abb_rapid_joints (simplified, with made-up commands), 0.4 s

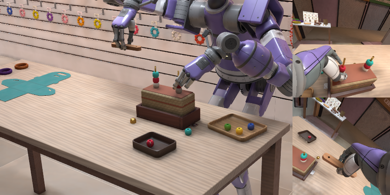R joints 148 46 -90 111 79 -85 66, 540 -131 254, 0 0 -100, 100 0 0, 17, tips 15 31 124, 23 63 125, 6 63 125, -10 43 56. L joints 72 44 -23 121 58 -76 65, 542 114 147, 5 -64 -77, -100 -8 1, 22, tips 15 -21 124, 15 -73 126, 6 -43 72, -10 -40 64. Torso joints 326. Base. Camera 1856 1077 736, -71 -60 -36, -63 77 -5
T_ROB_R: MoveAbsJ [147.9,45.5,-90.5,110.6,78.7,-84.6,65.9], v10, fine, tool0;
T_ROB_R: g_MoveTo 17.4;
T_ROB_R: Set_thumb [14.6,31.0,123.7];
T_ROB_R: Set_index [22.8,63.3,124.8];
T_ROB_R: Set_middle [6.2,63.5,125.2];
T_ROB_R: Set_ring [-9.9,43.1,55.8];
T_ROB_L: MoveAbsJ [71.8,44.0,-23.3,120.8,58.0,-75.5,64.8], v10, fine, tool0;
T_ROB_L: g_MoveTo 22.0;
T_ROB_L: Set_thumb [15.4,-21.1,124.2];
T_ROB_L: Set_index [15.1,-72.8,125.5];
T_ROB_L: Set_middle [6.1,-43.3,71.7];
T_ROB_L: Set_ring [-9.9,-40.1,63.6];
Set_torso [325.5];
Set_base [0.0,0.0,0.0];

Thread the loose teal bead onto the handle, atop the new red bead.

T_ROB_R: g_MoveTo 2.9;
T_ROB_R: Set_thumb [16.9,49.1,117.6];
T_ROB_R: Set_index [22.2,54.1,121.9];
T_ROB_R: Set_middle [5.5,54.7,121.4];
T_ROB_R: Set_ring [-9.9,42.7,56.2];
T_ROB_L: MoveAbsJ [72.7,44.7,-22.4,120.7,59.6,-76.3,64.5], v10, fine, tool0;
T_ROB_L: g_MoveTo 22.3;
T_ROB_L: Set_thumb [15.7,-21.0,124.8];
T_ROB_L: Set_index [15.1,-72.7,125.5];
T_ROB_L: Set_middle [5.9,-43.6,73.7];
T_ROB_L: Set_ring [-10.0,-40.2,66.1];
Set_base [-0.1,0.1,0.0];
